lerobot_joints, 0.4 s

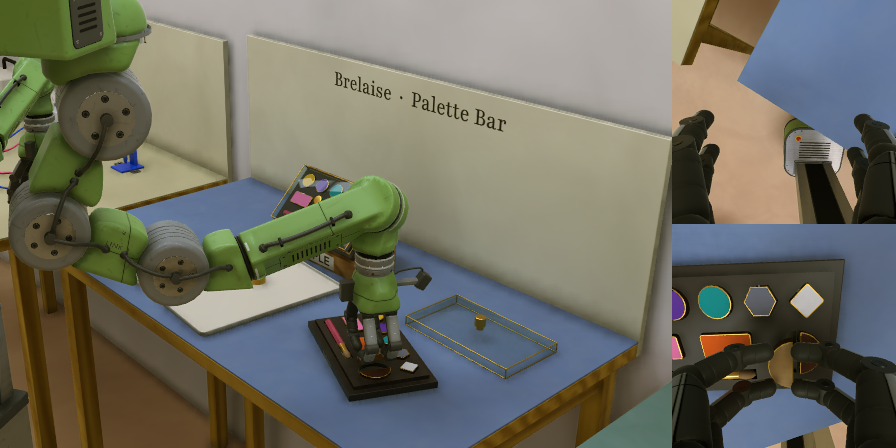R joints 56 -29 79 56 130 135 -138, 291 -508 40, 0 1 -100, -85 -53 0, 13, tips 19 -16 130, 18 14 130, -18 14 130, -18 -15 131. L joints 5 12 63 34 54 -140 139, 586 243 107, 0 0 -100, 0 -100 0, 126, tips 18 74 147, 18 -74 147, -18 -74 147, -18 74 147. Torso joints 762. Base. Camera -905 -784 772, 89 25 -38, 27 -96 1
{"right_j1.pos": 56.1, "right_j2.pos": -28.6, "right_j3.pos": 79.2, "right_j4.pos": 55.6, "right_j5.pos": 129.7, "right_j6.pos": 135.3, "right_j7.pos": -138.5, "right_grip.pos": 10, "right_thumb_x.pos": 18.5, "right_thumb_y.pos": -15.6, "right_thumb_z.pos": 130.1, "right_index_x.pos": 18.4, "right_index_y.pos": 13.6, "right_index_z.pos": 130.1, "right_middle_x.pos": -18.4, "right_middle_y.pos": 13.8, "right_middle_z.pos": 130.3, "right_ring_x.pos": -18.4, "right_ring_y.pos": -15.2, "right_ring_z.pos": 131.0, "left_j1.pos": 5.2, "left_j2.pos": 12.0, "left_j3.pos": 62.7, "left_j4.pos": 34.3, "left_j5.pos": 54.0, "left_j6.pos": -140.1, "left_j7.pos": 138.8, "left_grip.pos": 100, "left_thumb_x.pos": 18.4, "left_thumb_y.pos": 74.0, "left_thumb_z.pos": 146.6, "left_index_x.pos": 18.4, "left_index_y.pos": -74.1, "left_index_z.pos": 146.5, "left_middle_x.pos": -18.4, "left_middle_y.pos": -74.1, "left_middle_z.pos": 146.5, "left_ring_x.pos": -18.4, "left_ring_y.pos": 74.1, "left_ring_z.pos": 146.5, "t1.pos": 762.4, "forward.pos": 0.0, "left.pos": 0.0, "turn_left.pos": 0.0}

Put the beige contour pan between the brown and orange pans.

{"right_j1.pos": 56.8, "right_j2.pos": -28.6, "right_j3.pos": 78.4, "right_j4.pos": 55.9, "right_j5.pos": 130.3, "right_j6.pos": 133.9, "right_j7.pos": -139.0, "right_grip.pos": 0, "right_thumb_x.pos": 18.4, "right_thumb_y.pos": -9.4, "right_thumb_z.pos": 126.0, "right_index_x.pos": 18.4, "right_index_y.pos": 2.9, "right_index_z.pos": 124.3, "right_middle_x.pos": -18.4, "right_middle_y.pos": 2.1, "right_middle_z.pos": 124.3, "right_ring_x.pos": -18.4, "right_ring_y.pos": -1.2, "right_ring_z.pos": 122.0, "left_j1.pos": 5.2, "left_j2.pos": 11.9, "left_j3.pos": 62.8, "left_j4.pos": 34.3, "left_j5.pos": 54.0, "left_j6.pos": -140.1, "left_j7.pos": 138.8, "left_grip.pos": 100, "left_thumb_x.pos": 18.4, "left_thumb_y.pos": 74.0, "left_thumb_z.pos": 146.6, "left_index_x.pos": 18.4, "left_index_y.pos": -74.1, "left_index_z.pos": 146.5, "left_middle_x.pos": -18.4, "left_middle_y.pos": -74.1, "left_middle_z.pos": 146.5, "left_ring_x.pos": -18.4, "left_ring_y.pos": 74.1, "left_ring_z.pos": 146.5, "t1.pos": 762.4, "forward.pos": -0.1, "left.pos": 0.2, "turn_left.pos": 0.0}
